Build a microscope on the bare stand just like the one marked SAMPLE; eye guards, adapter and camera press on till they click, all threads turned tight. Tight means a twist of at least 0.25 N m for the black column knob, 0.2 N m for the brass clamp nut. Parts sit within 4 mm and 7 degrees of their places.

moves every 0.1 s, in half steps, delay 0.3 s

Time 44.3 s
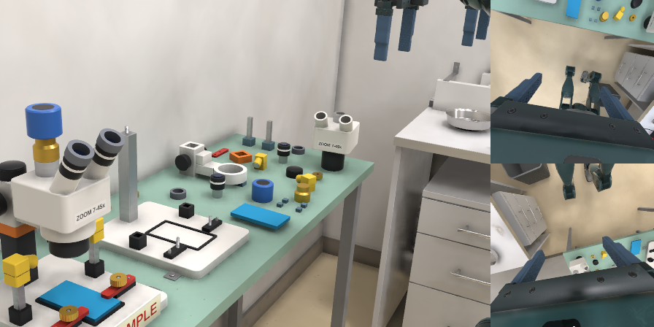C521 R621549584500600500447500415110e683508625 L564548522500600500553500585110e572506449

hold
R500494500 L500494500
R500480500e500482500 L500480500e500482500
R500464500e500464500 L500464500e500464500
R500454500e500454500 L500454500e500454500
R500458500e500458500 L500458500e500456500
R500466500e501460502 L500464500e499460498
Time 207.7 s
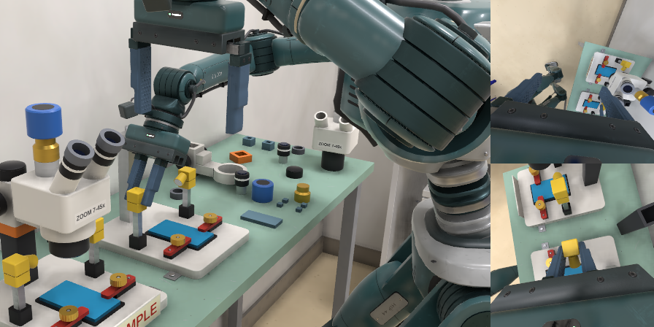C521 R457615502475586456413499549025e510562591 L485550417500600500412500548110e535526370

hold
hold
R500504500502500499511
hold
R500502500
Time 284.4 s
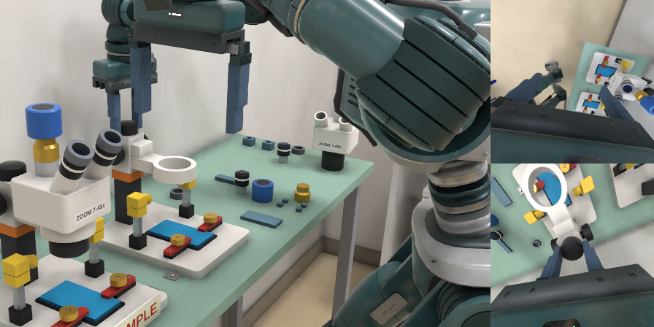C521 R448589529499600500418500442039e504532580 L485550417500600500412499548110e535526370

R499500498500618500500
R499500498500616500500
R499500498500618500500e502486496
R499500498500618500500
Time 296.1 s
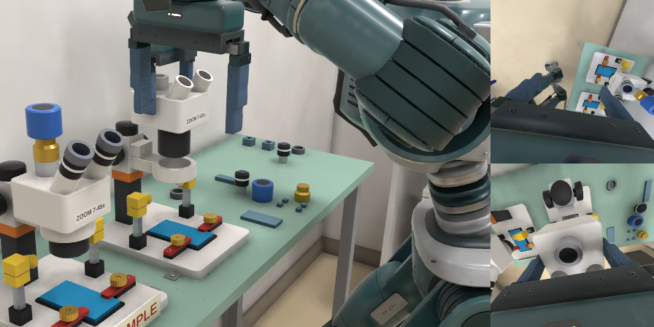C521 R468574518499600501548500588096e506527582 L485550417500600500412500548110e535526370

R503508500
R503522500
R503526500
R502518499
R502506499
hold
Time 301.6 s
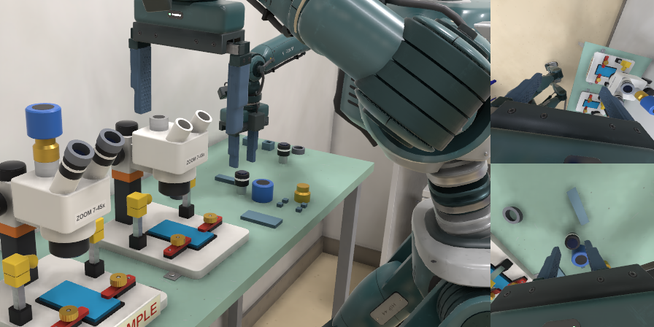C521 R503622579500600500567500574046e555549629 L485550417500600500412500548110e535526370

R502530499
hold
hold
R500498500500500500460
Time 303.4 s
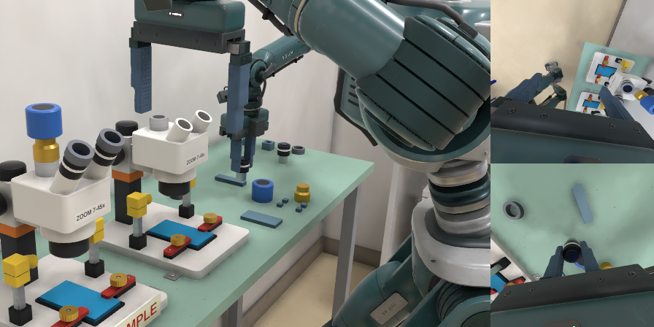C521 R502620573496600504562499579032e551547628 L485550417500600500412500548110e535526370

R489422438513478510500
R486422437513476510500
R486420437512476511500
R486420437512476511500
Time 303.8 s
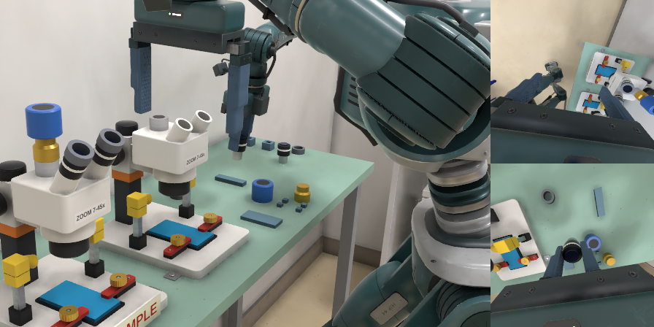C521 R499603560486598511548496588032e538541622 L485550417500600500412500548110e536525370

R486418437512476511500
R486420437512478511500e450440437
R486422434512478511500
R485424430513476513500
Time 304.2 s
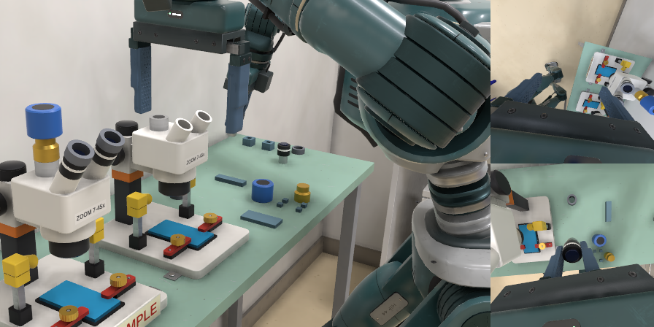C521 R496585546476596517532492594032e525531611 L485550417500600500412500548110e536525370

R484432426514474512500e468430421
R482452417516476510500e472426410
R481474413515478509500e470446401
R484496428511484507500
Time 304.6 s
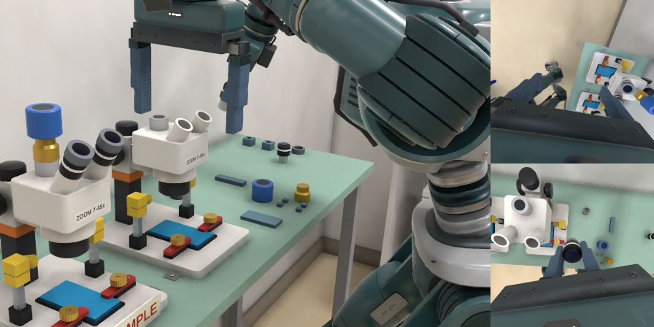C521 R493569531464591520516484598032e517517596 L485550417500600500412500548110e536525370

R485506453508490507500
R488508476504494505500
R494506489
R498502497500498500500
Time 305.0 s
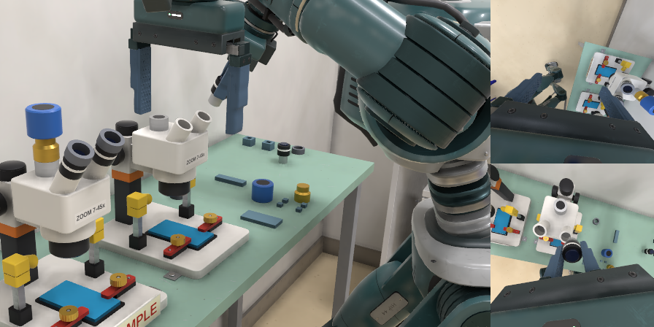C521 R490567516457587524505476597032e511510578 L485550417500600500412500548110e536525370

hold
hold
hold
hold
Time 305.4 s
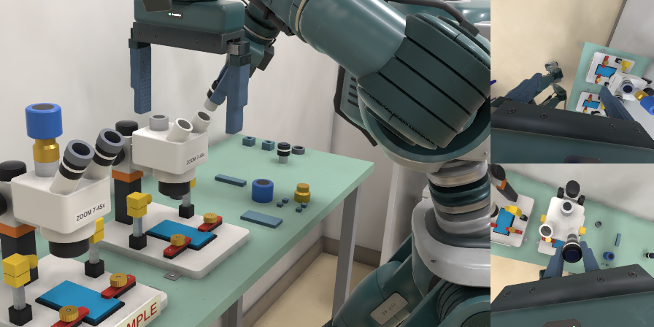C521 R489567515456586524503475597032e511510577 L485550417500600500412500548110e536525370

R492512503
R488524507
R486526508
R489520506
R494512502
hold
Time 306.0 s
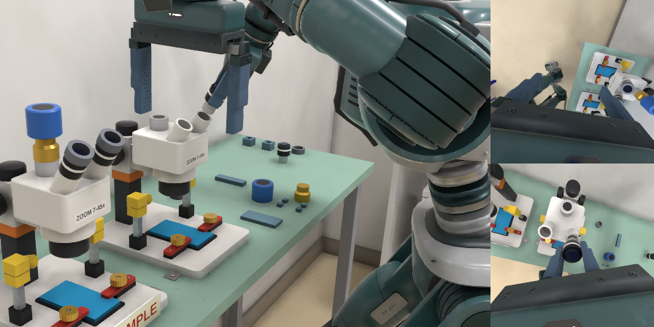C521 R488571516456586524504475597032e510513578 L485550417500600500412500548110e536525370

hold
hold
R495508504
R492514506
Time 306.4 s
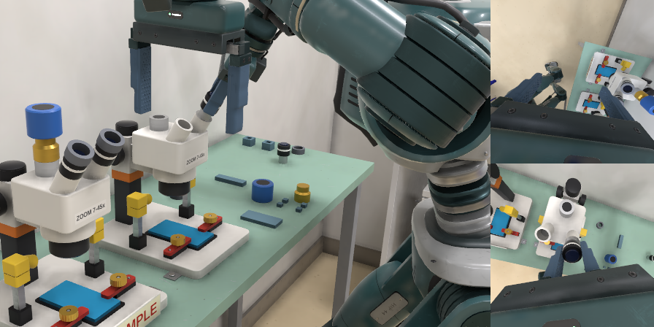C521 R486573516456586524503475597032e509513578 L485550417500600500412500548110e536525370

R489518506
R491518505
hold
R498504501
hold
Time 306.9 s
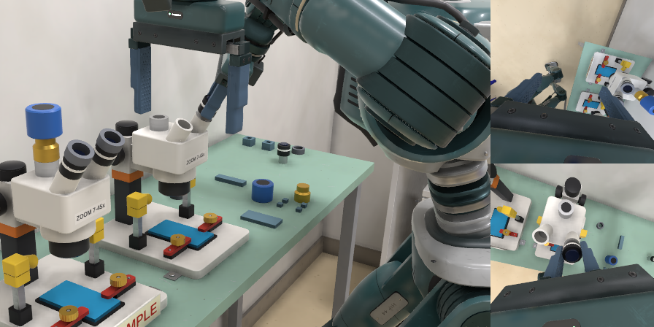C521 R485576517456586524503475597032e509516579 L485550417500600500412500548110e536525370

hold
R500502500500500500512
hold
hold
hold
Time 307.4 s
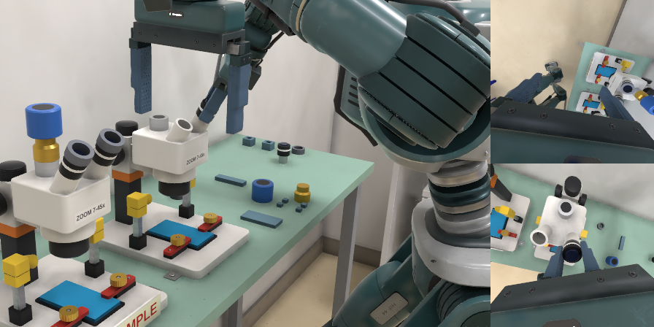C521 R484577518456586524503475597032e509516579 L485550417500600500412499548110e536525370

hold
hold
R511478494
R521458491500502500500
R525444506496506498500
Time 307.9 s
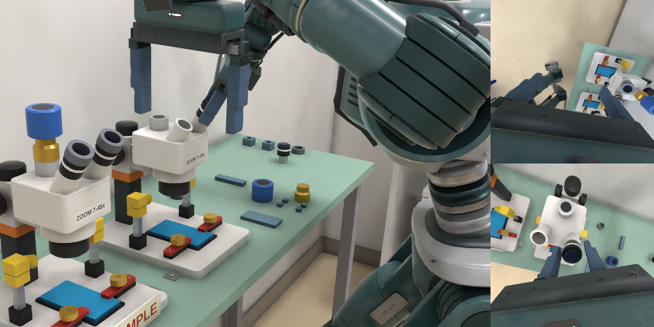C521 R484577518456586524503475597044e509516579 L485550417500600500412500548110e536525370

R522442528492512499500
R515448560486520498500
R510454584483528498500
R509462595482532497500
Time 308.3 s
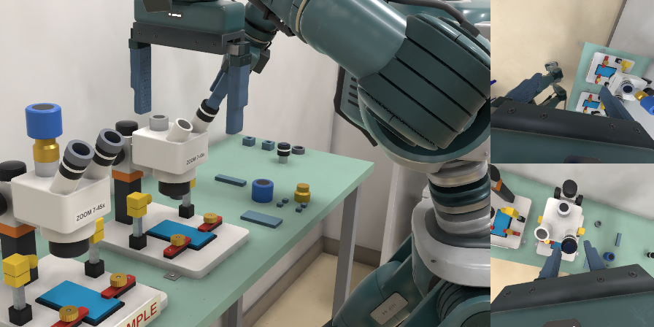C521 R489566519457587523508478597044e512511582 L485550417500600500412500548110e536525370

R509472595485532497500
R518496593485532497500e566520583
R527526588486532496500
R533546586489534496500
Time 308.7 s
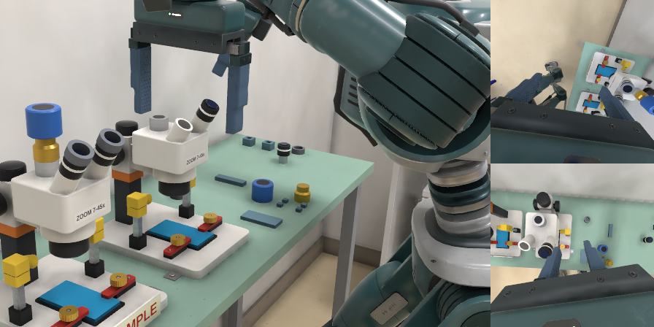C521 R491558538463591520529490595044e524513602 L485550417500600500412500548110e536525370

R535554585491534495500
R538558583491534495500
R538558583491534495500
R538558583491534495500
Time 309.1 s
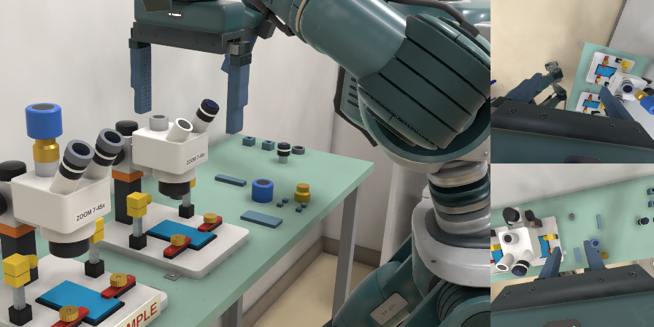C521 R497566557471594519551498586044e537521617 L485550417500600500412500548110e536525370

R536558581491534495500
R536558581491534495500
R536558581489534496503
R536556581489534496500
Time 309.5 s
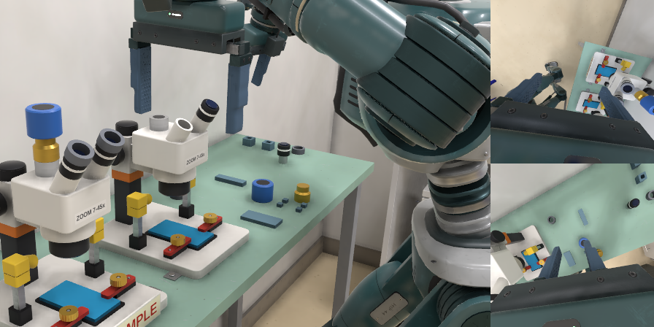C521 R505578575479596519570501571044e556533628 L485550417500600500412499548110e536525370

R536556581491534495500
R535556579491532495500
R534558581491532495500
R534556581489534496500
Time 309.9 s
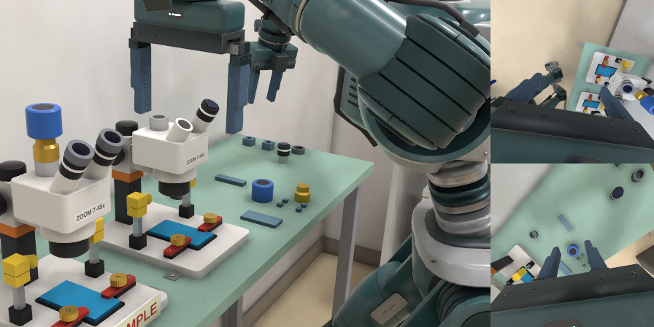C521 R513591593487598515586503551047e578543632 L485550417500600500412499548110e536525370

R535556579489534496500e569520484
R535556579489534496500
R535558582491534495500
R535558582491534495500
